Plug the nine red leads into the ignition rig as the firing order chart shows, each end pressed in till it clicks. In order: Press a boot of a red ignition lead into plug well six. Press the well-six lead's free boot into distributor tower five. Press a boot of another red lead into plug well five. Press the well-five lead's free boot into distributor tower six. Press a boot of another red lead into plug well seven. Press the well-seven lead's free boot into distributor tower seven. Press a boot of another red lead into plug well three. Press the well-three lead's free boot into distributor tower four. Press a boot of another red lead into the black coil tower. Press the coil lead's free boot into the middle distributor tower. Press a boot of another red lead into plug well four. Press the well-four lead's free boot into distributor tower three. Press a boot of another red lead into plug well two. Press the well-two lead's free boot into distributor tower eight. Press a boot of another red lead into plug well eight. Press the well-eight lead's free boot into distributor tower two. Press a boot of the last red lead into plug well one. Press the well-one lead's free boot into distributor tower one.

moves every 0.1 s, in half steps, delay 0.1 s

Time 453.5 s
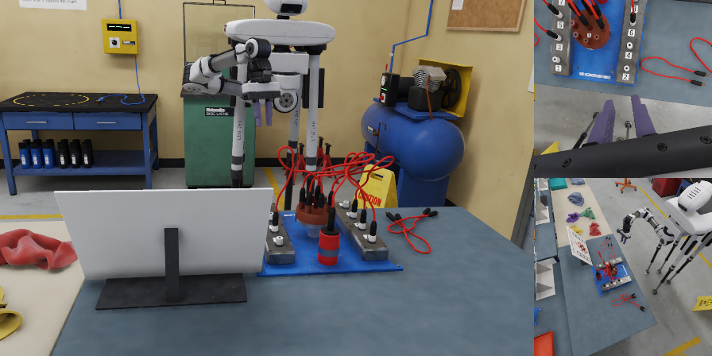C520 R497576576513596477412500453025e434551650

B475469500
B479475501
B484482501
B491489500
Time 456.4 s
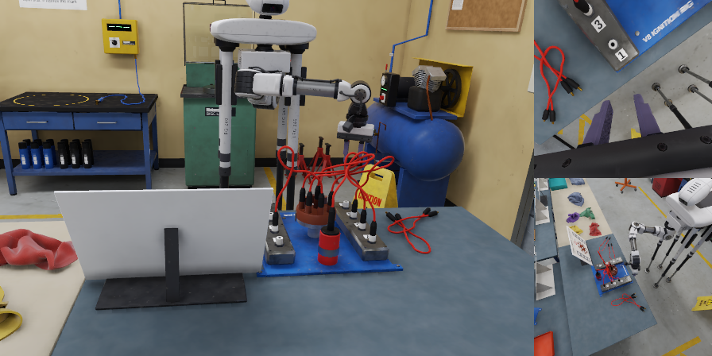C520 R581609586503599510406499534032e494553604

R630546499525534486500e602556493
R630544499525534484500e596558502
R632544499525532482500e595560510
R632544501525532478500e593564514
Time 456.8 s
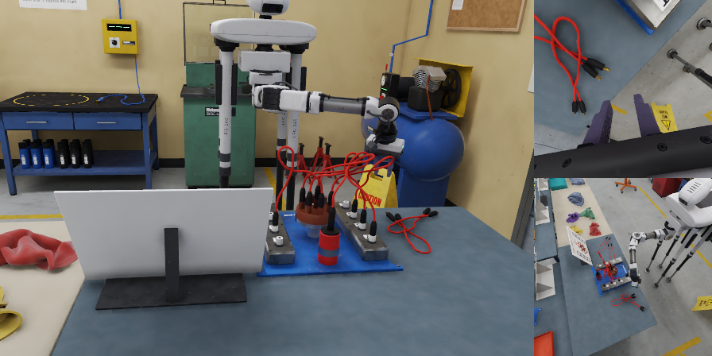C520 R604617587514596524415499553032e511561603

R632544499524534476500e586562522
R630546497524534474500e582560531
R626548498522534472500
R608556499520530473500
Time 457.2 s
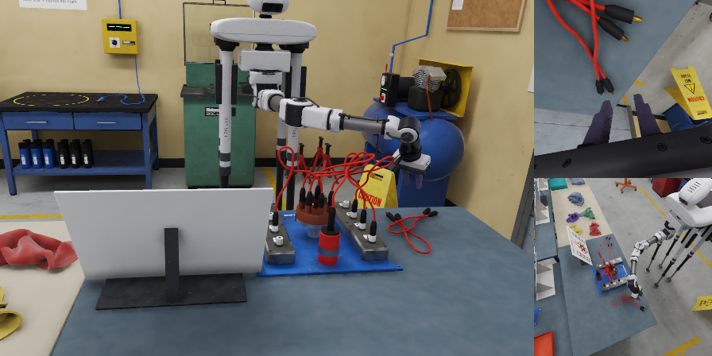C520 R632626587534587535429499571032e531574608

R582564499517526477500
R544566495511518483500
R516558495505510490500
R500536494
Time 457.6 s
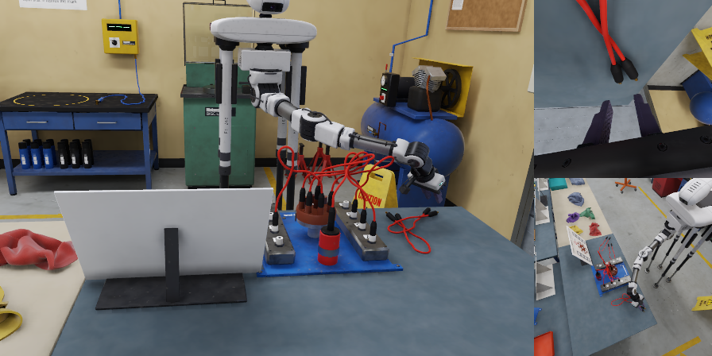C520 R649639588552576538442498582032e543586615

R500512496500502496500
hold
hold
R518510507498500500506
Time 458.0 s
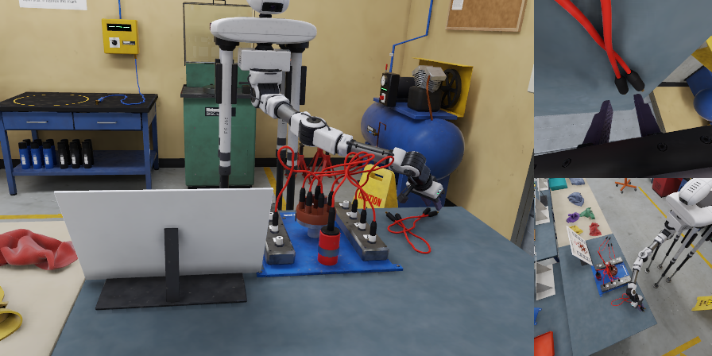C520 R649643587555574537444500583032e542589615

R535520514
R539528517
R527530510500502500500
R514528505
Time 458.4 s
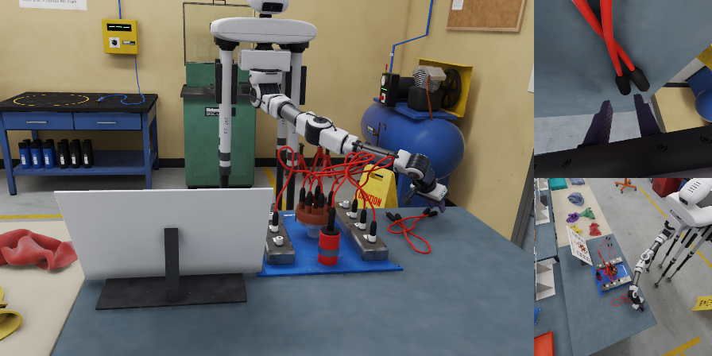C520 R655647589555575537444500583032e550590620

R504524502
R492514503
R482508505
R474508502
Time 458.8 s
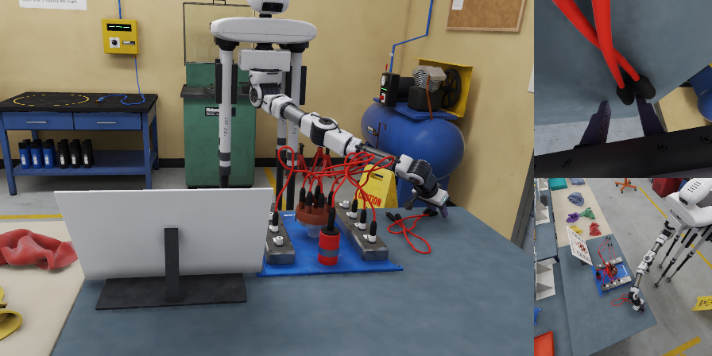C520 R656651590556574537445500583037e553591623

R471508492
R473510486
R477510483
R481510487498500502462
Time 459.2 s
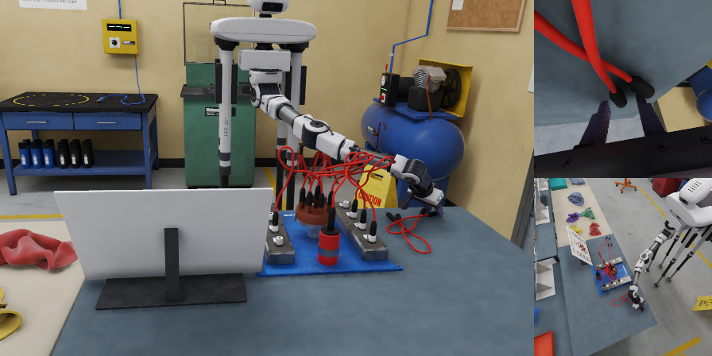C520 R652650590556574537445500584038e545593618

R492504495
hold
hold
hold
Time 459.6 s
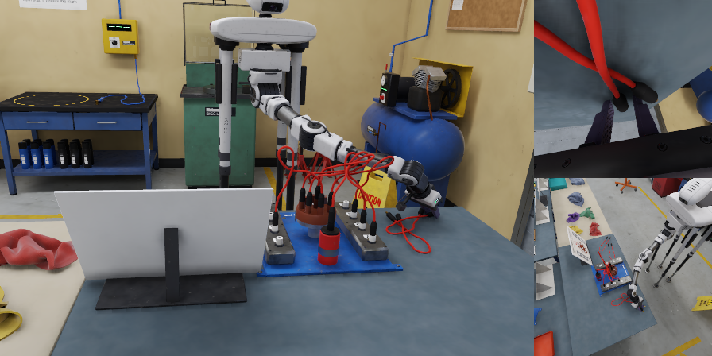C520 R650651588555575536445500584017e543593617

hold
R500494498
R502482498
R502462500
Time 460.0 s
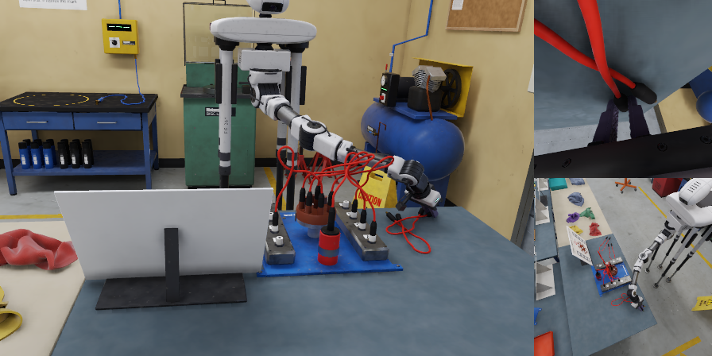C520 R650651588555575536445500584015e543593617

R500444502e487470483
R500448500
R500472500
R500494502
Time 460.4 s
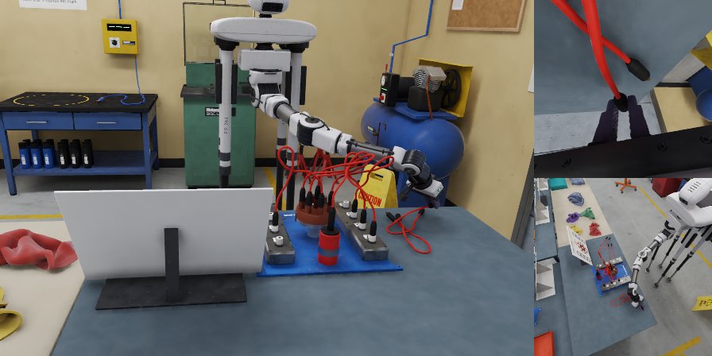C520 R650641588555575536445500584015e541588614

hold
hold
R471476492494494506500
R439452482489486513500
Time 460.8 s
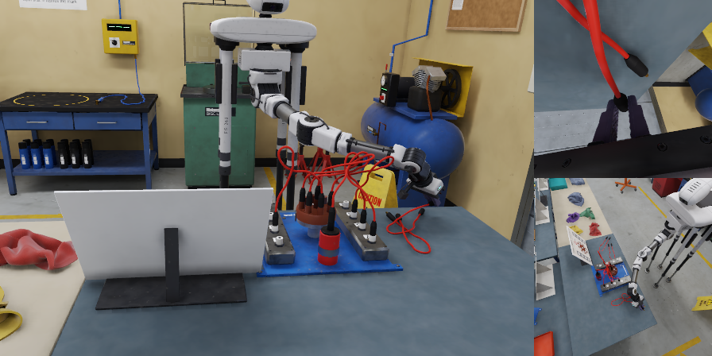C520 R650641588555575536445500583015e540588614

R408436472485482519500
R394438471484478525500e446436469
R386438467480476527500e438430474
R383436466478476526500e440432476
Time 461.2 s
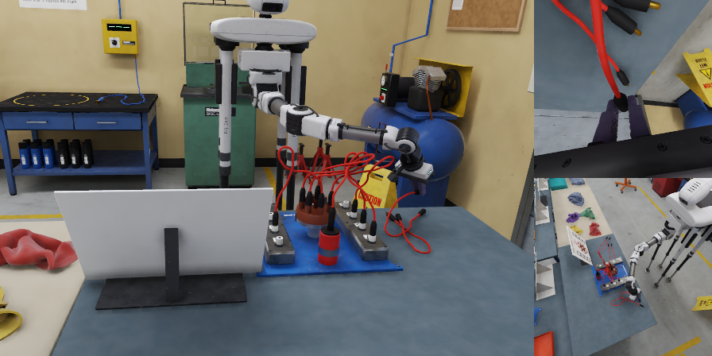C520 R628627582536587532433501574015e527575606

R383436466476476524500e439432480
R386434467474474526500e443430488
R398420467470472526500e452420497
R414408468466468528500e472416506
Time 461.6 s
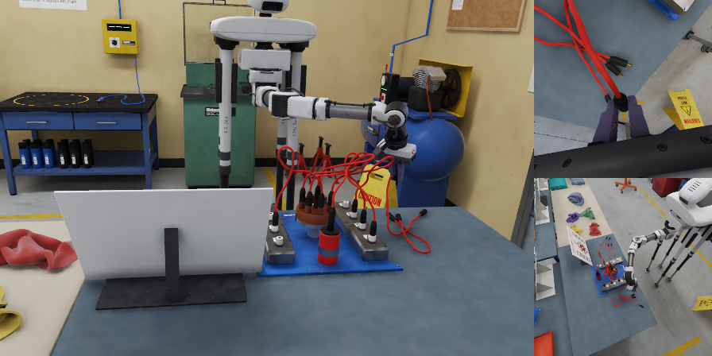C520 R607615576519596521422501562015e516565604

R444388468458464529500e497406516
R476378472454462527500e522402527
R515374477451464523500e548408535
R543376483453466519500e565420542
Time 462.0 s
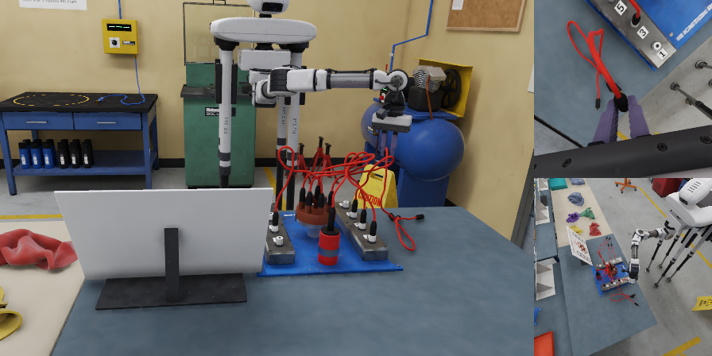C520 R598592570498600494409501540015e514546606

R561380488453466515500e569432546
R569382489455468513500e567452546
R568382492456470509500e561466540
R562382492460472505500e552478533
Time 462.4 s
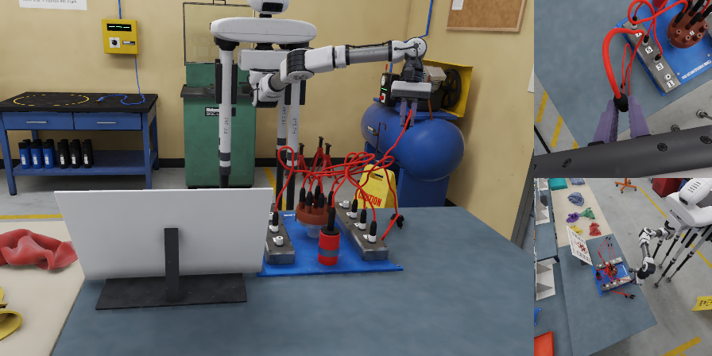C520 R610567568493592462402500518015e528533615

R544384493470480502500
R524390496482490501500
R510408497492496501500
R502432500
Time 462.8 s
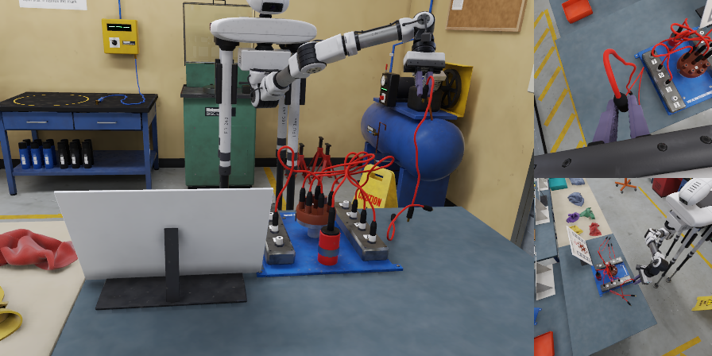C520 R618544567498584445400501506015e538527623

R500464498
hold
hold
hold
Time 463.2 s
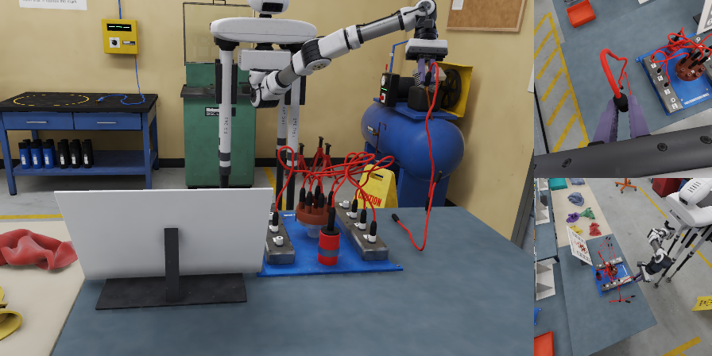C520 R618537567498584445400501505015e542525627

hold
hold
hold
hold
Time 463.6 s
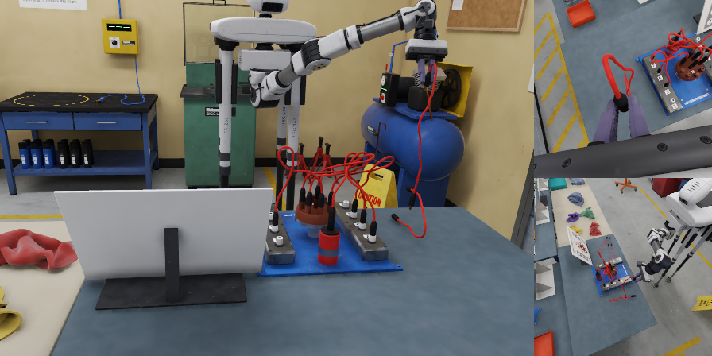C520 R618538567498584445400501505015e541525627

hold
hold
hold
hold
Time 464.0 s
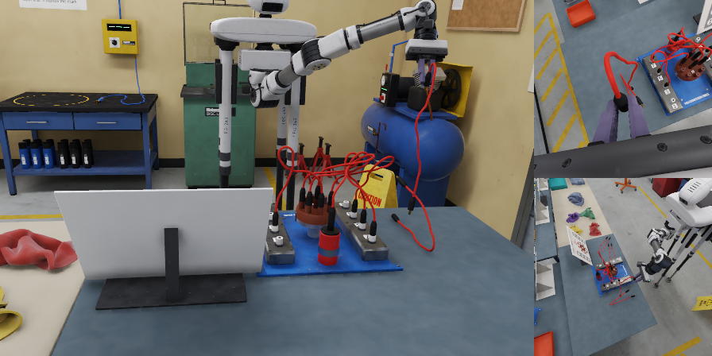C520 R618538567498584445400501505015e541525627

hold
hold
hold
hold
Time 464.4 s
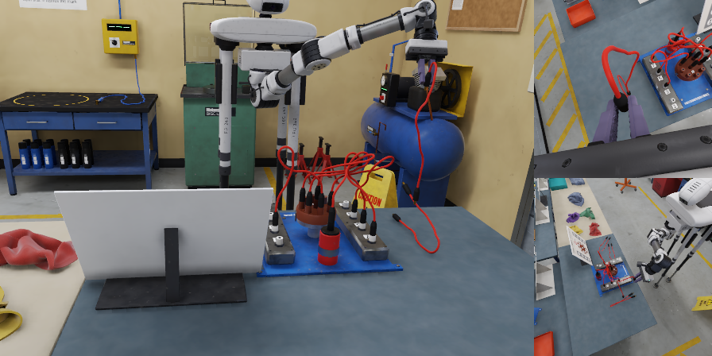C520 R618538567498584445400501505015e541525627

hold
hold
hold
hold
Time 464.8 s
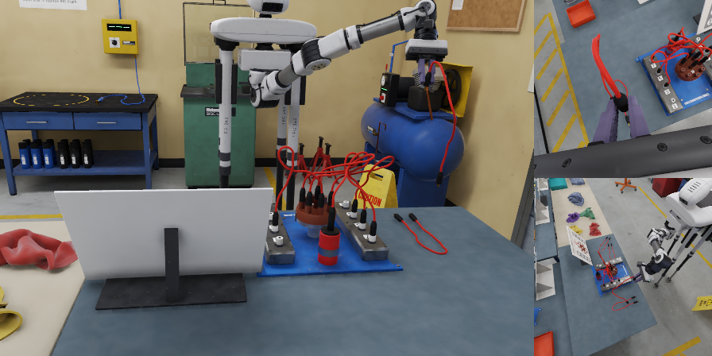C520 R618537567498583445400501505015e541525627

hold
hold
hold
hold
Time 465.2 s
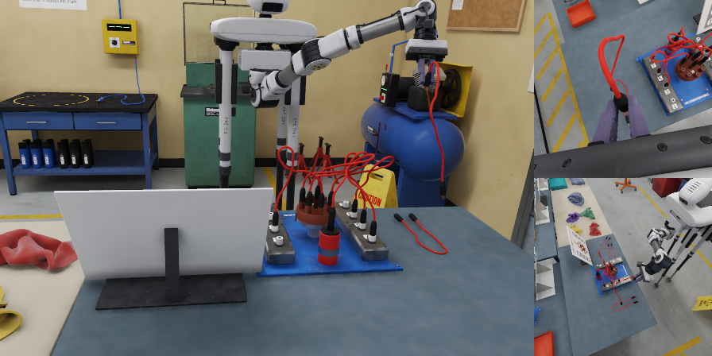C520 R618537567498584445400501505015e541525627

hold
hold
hold
hold
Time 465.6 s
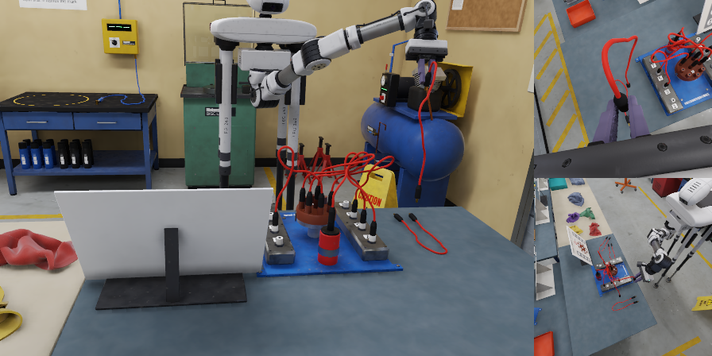C520 R618538567498584445400501505015e541525627

hold
hold
hold
hold
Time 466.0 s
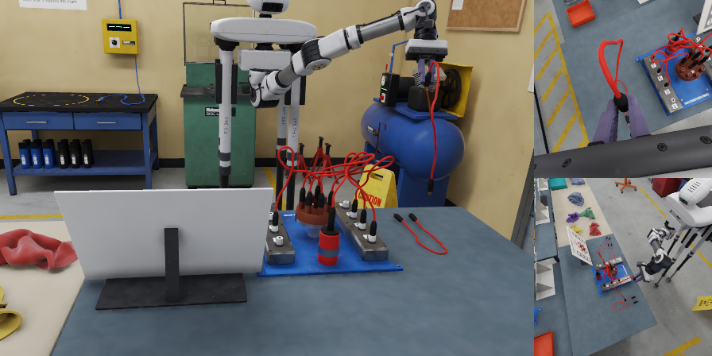C520 R618538567498584445400501505015e541525627

hold
hold
hold
hold
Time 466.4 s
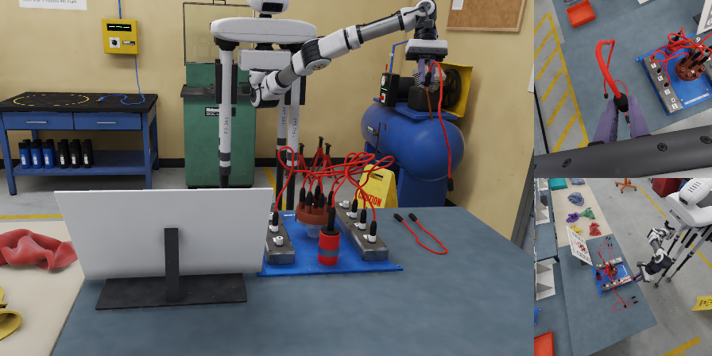C520 R618538567498584445400501505015e541525627

hold
hold
hold
hold
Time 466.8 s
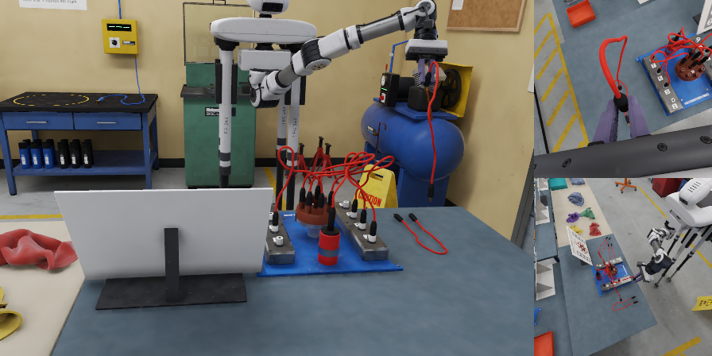C520 R618538567498584445400501505015e541525627

hold
hold
hold
hold
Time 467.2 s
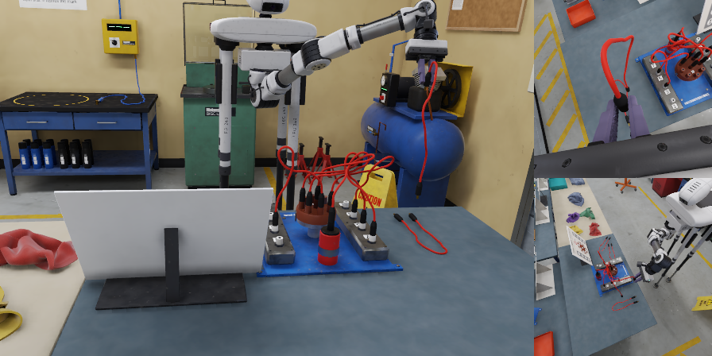C520 R618538567498584445400501505015e541525627

hold
hold
hold
hold
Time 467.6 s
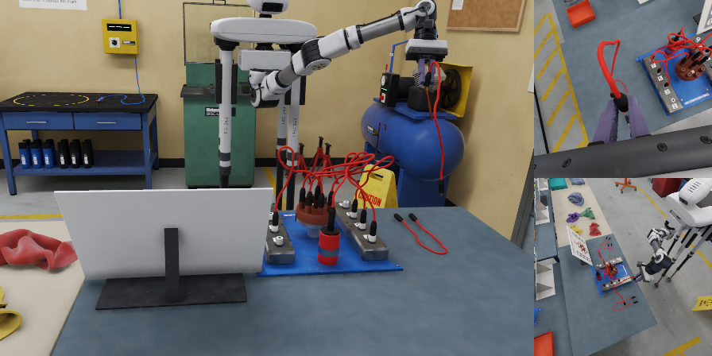C520 R618538567498584445400501505015e541525627

hold
hold
hold
hold
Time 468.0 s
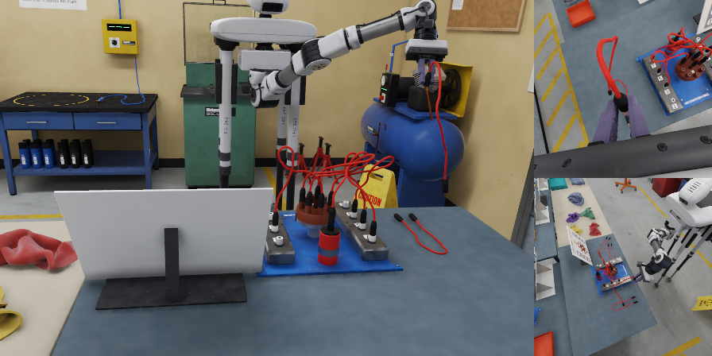C520 R618538567498584445400501505015e541525627

hold
hold
hold
hold
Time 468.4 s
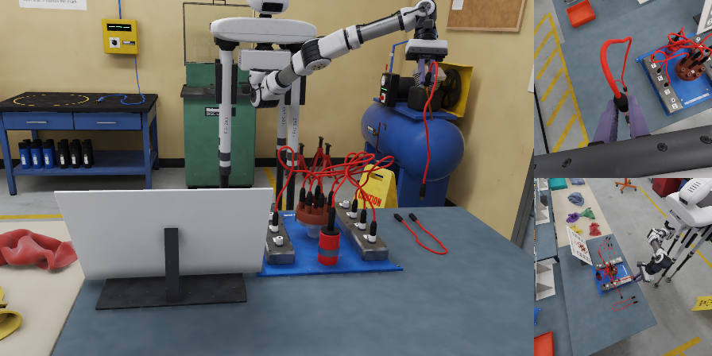C520 R618538567498584445400501505015e541525627

hold
hold
hold
hold
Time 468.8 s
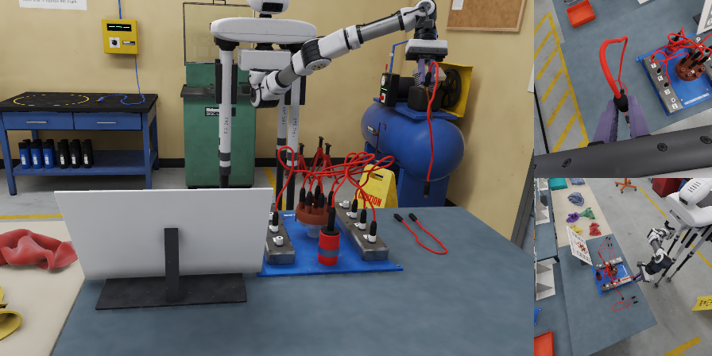C520 R618538567498584445400501505015e541525627

hold
hold
hold
hold
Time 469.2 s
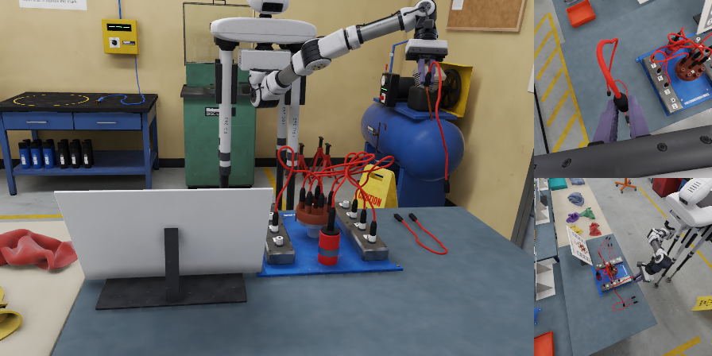C520 R618538567498584445400501505015e541525627

hold
hold
hold
R476506528504494500500
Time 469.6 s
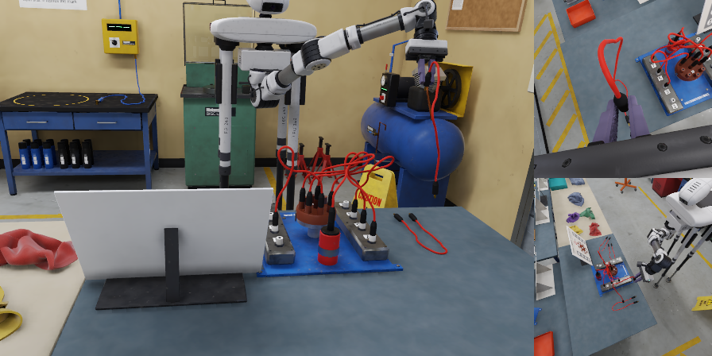C520 R618538567498584445400501505015e541525627

R448510560508488499500e405496450
R421512581510484499500e378496446
R412514592514482501500e379500458
R408516598514480503500e386500469
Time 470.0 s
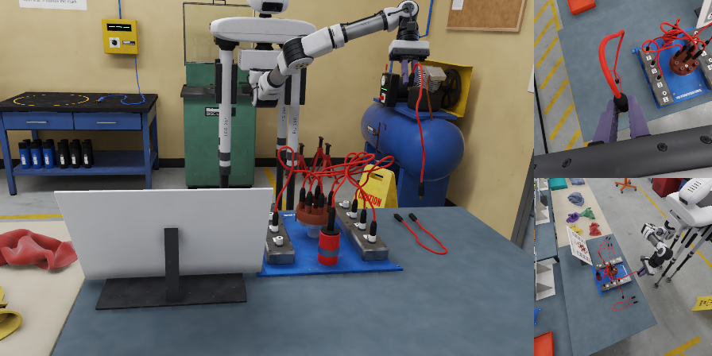C520 R607540579503586449400501496015e526524619

R406514596516480503500e392506477
R397514585514482501500e395512483
R388512571512486501500e389512491
R379510550510490503500e382508502
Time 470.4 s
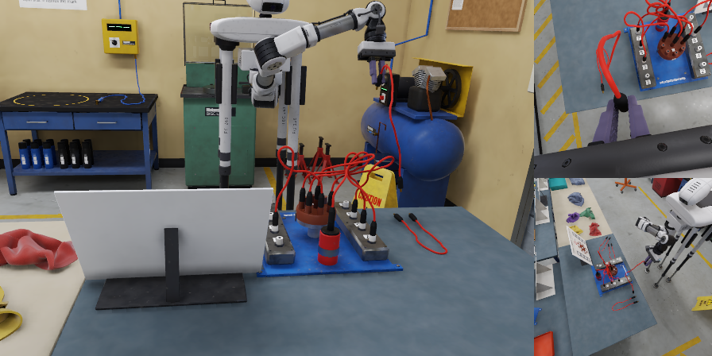C520 R584543599509590458402501482015e496526614

R374506532508492503500e380514506
R368504511e380528508
R367502495502498502500e377528520
R367502485e372518540
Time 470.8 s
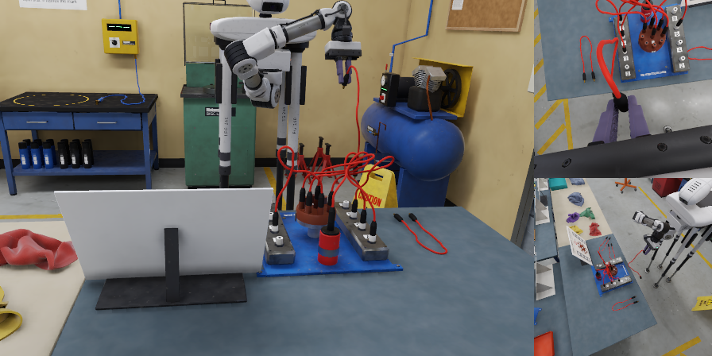C520 R561544603510592461402501478015e477529615

R367500483e370510559
R367498483e371504577
R368498481502500500500e383516576
R368500481e393518583
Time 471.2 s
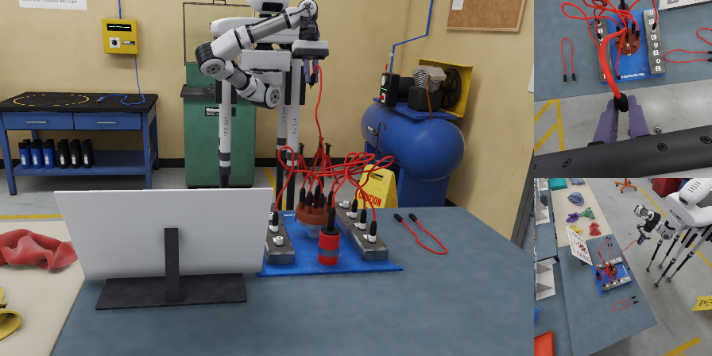C520 R534544599509592461403500478015e451531626

R370502476500502500500e404520589
R370506473e414514598
R374508468498506500500e429528581
R375514460498508500500e441522580
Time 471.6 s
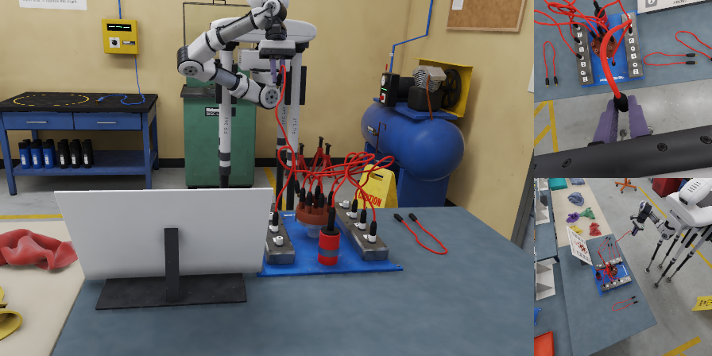C520 R507545594509592461402501478015e430536644

R381522452496512500500e453522571
R382526448496514500500e462530557
R386530443494516500500e470540536
R390534437494516500500e476542526
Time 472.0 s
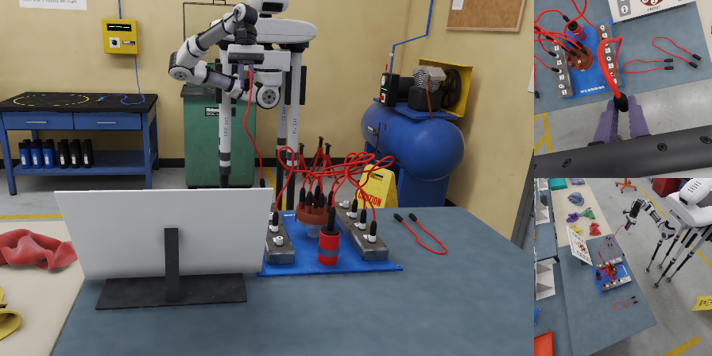C520 R482550584506591459401501487015e420542658

R395542435492518501500e481540519
R416564437490518501500e483550513
R444586440488516501500e483558511
R485608451486514501500e488564501
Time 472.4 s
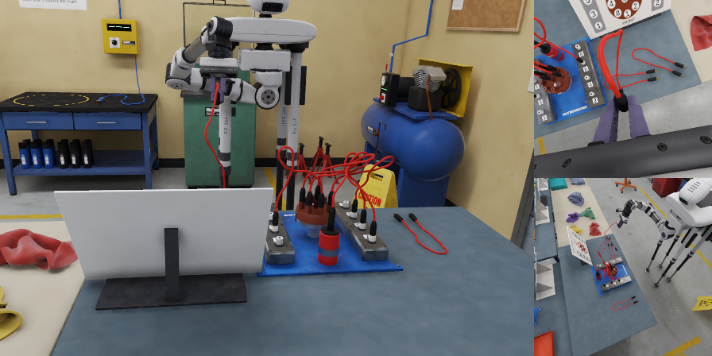C520 R462561571501589454400500499015e415551663

R520618463484512501500e491580493
R544620469482510501500e499588482
R556616470484508501500
R566608466484508501500
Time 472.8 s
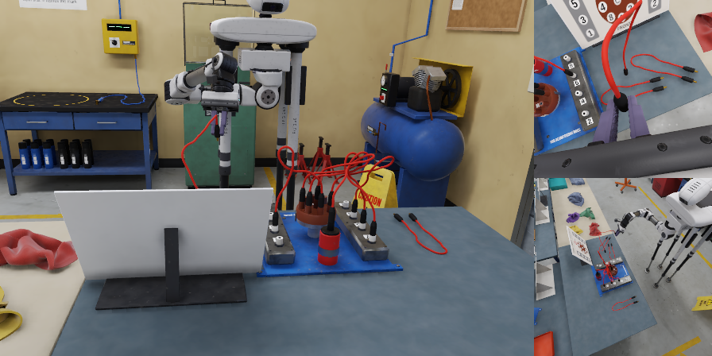C520 R467588562495582443400500508015e414570660

R578598461484508501500e523548450
R589584454484508501500e532536436
R597572450484508501500e545532421
R603562445484508501500e556532412
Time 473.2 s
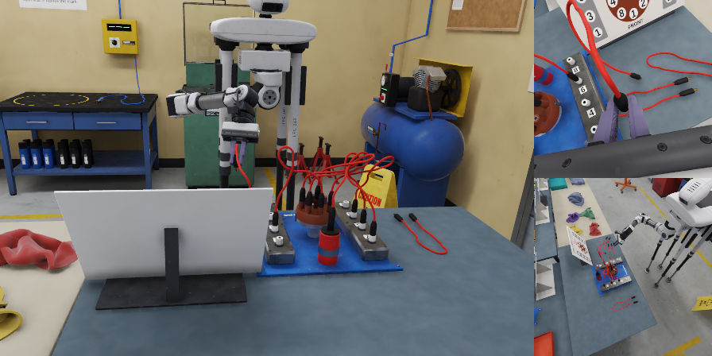C520 R482604554491576436401500513015e418577651

R605558445486508503500e566534409
R597556448486506503500e571530417
R585556454488506503500e566528432
R556556470492504501500e545528459
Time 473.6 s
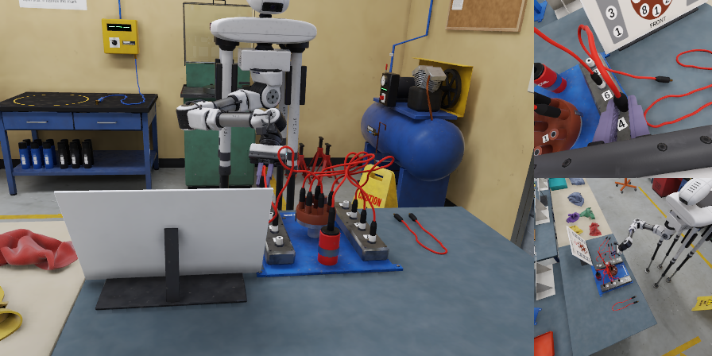C520 R502617543486570429402500519015e431584633

R529552486496502500500
R508532495
hold
hold
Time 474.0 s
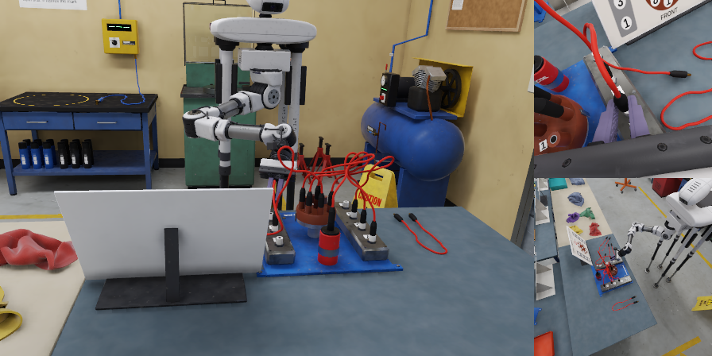C520 R508625540485568428402500520015e438589628

hold
hold
R498506494498500500500
R495512492496500500500
R496516494
